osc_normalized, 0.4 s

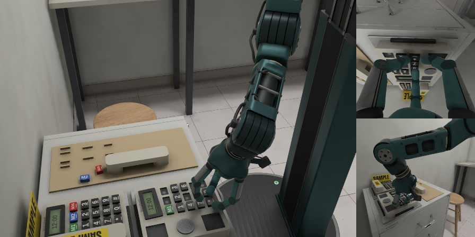R 312 349 63, 36 6 -93, 27 95 17, 28, tips 0 -23 152, 20 11 152, -19 11 152. Base. Camera 411 914 696, -4 -81 -58, -100 5 0

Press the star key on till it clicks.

[-0.010, -0.006, 0.033, 0.000, 0.000, 0.000, 0.73, 0.000, 0.024, -0.003, -0.027, -0.011, 0.000, 0.027, -0.013, -0.001, 0.000, 0.000, 0.000]
